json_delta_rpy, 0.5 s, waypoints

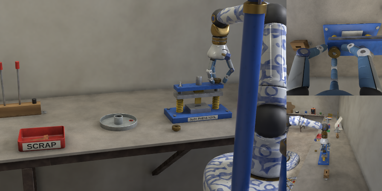R 536 -39 156, 0 0 -100, 53 85 0, 44, tips 0 -30 147, 26 15 146, -26 15 147. Base. Camera -1044 708 657, 92 -25 -32, -26 -97 0

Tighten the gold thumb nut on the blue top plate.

{"arm": {"position": {"x": 0.5, "y": 0.5, "z": 0.7}, "rotation": {"roll": 0.0, "pitch": 0.0, "yaw": 63.9}, "grip": 0.29, "thumb": {"thumb_x": 0.0, "thumb_y": 3.0, "thumb_z": 0.0}, "index": {"index_x": -2.0, "index_y": -1.0, "index_z": 0.0}, "middle": {"middle_x": 2.0, "middle_y": -1.0, "middle_z": 0.0}}, "base": {"forward": -0.2, "left": 0.0, "turn_left": 0.0}}
